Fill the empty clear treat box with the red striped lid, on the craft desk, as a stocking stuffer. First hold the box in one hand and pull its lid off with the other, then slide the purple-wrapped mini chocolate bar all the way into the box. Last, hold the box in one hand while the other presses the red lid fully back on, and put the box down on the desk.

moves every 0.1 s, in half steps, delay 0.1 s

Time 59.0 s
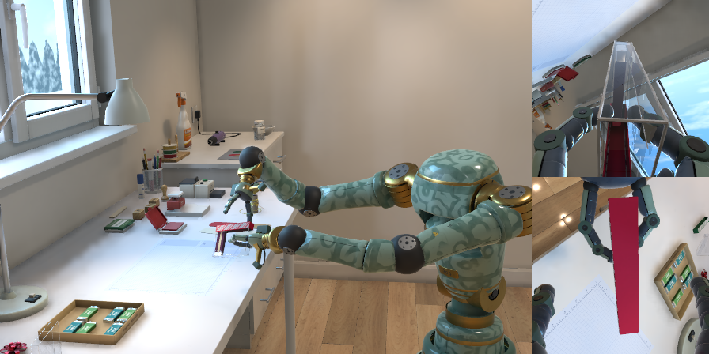C513 R478619642479573435444436447083t500451597i500549597e528624701 L476630632420519557441452435008t500510595i500491596e572626590

R508494500483498498500 L508490498549492462500
R508498498483496498500 L508488500553490461500
R505500495485496499500 L508488500555490461500
R502500491487498499500 L506490501553492461500
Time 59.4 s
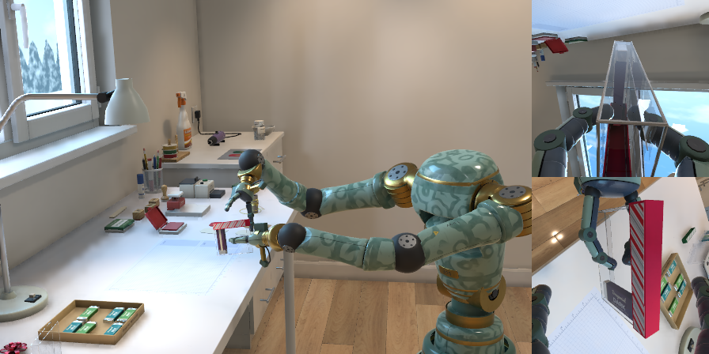C513 R479618642482565426444431453083t500450597i500549597e529627703 L476628632422519559439498421008t500510595i500491596e572625590

R504502491488498501500 L506490501547492464500
R502502491490496500500 L508490500540492468500
R502504491492496500500 L508490500535494473500
R500504492492496502500 L506492501533494476500
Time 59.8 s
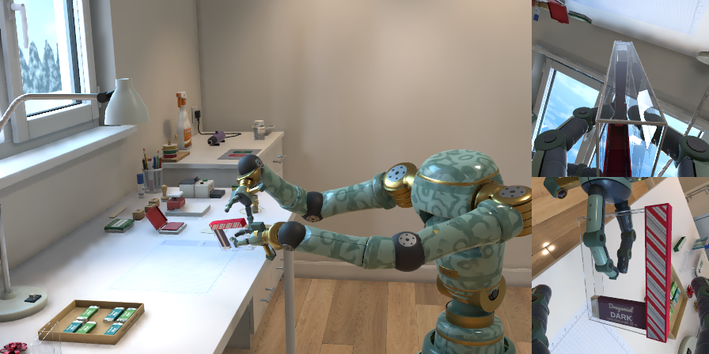C513 R479619640484560421445429457083t500450597i500549597e530628703 L477627632423518561446533422008t500510595i500491596e571624589

R500504492492498502500 L507492503531494476500
R500504490494498501500 L506490501530494477500
R500502492494498501500 L506492501528496479500
R503500495496498501500 L506494501518498488500
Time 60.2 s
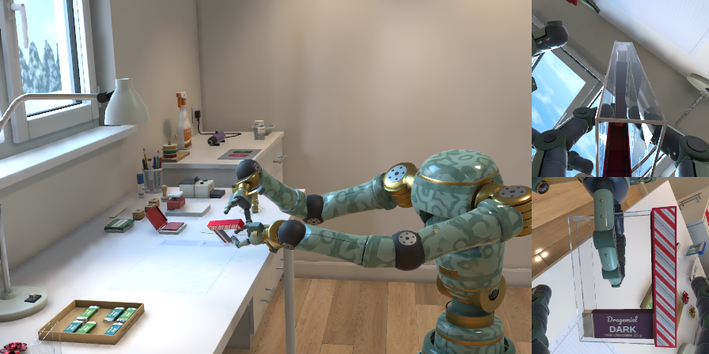C513 R478620638485555418446426460083t500450597i500549597e530631701 L477625632423517562459561432008t500510595i500491596e571623589

R503500497
hold
hold
R498504492
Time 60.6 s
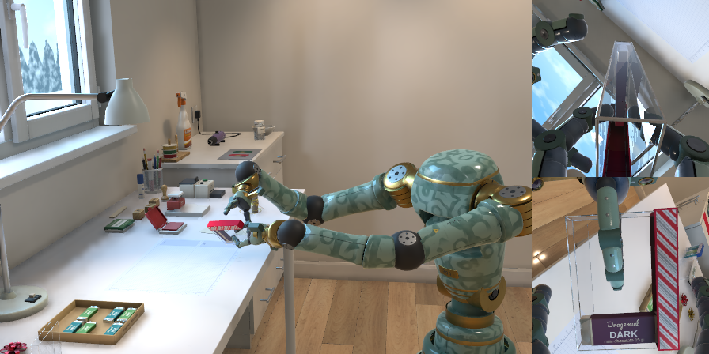C513 R478620638486554417446425460083t500450597i500549597e530631701 L477625632424517562460564434008t500510595i500491596e571623589

R491510486
R490512484 L506498499
R493510487500500498500
R496508491
